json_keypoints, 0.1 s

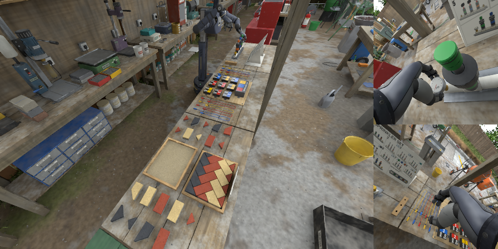R 368 -479 420, 1 0 -100, 100 -1 1, 34, tips 15 22 124, 23 71 126, 6 71 126, -10 41 66, -21 39 59. L 437 192 98, 0 0 -100, -94 -33 0, 38, tips 15 -19 124, 24 -73 125, 6 -72 125, -10 -43 56, -22 -42 51. Base. Camera 875 -2417 959, -35 60 -72, 89 45 -5
{"right": {"points": [367.1, -478.8, 540.2, 341.1, -478.4, 420.0, 395.0, -478.7, 420.4], "thumb": [15.1, 22.3, 124.3], "index": [23.3, 71.2, 125.7], "middle": [6.5, 71.4, 125.6], "ring": [-9.7, 40.5, 66.2], "little": [-21.0, 39.0, 59.2]}, "left": {"points": [437.3, 191.9, 217.5, 409.4, 181.9, 97.6, 464.4, 201.4, 97.4], "thumb": [14.8, -19.1, 124.2], "index": [23.5, -73.0, 125.2], "middle": [5.9, -72.2, 125.1], "ring": [-10.1, -43.0, 55.6], "little": [-21.8, -41.8, 50.8]}, "base": [0.0, 0.0, 0.000]}

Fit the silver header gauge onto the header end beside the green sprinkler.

{"right": {"points": [367.0, -478.7, 540.2, 340.7, -478.3, 420.0, 395.1, -478.6, 420.4], "thumb": [15.3, 21.6, 124.3], "index": [23.3, 71.2, 125.6], "middle": [6.4, 71.2, 125.5], "ring": [-10.0, 40.7, 65.9], "little": [-20.7, 39.0, 59.2]}, "left": {"points": [437.4, 192.0, 214.7, 416.4, 184.3, 94.8, 457.7, 199.0, 94.6], "thumb": [15.9, -36.4, 120.8], "index": [22.5, -64.8, 123.9], "middle": [5.9, -63.5, 122.3], "ring": [-10.2, -43.3, 55.5], "little": [-21.4, -41.7, 51.0]}}
